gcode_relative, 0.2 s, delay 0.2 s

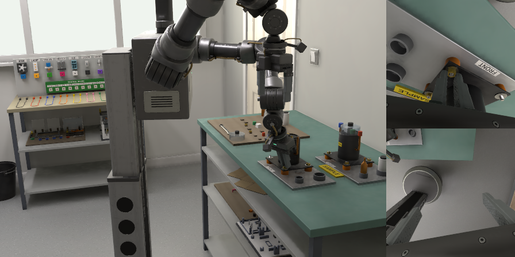R 389 -301 391, 0 0 -100, 50 -87 0, 110. L 487 19 51, 27 21 -94, -62 79 0, 13. Base. Camera 200 -1598 666, -4 96 -28, 100 3 -3

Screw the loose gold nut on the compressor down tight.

T2 G91 G1 X0.4 Y0.9 Z-0.5 A-0.1 B-0.1 C15.5 S26.7
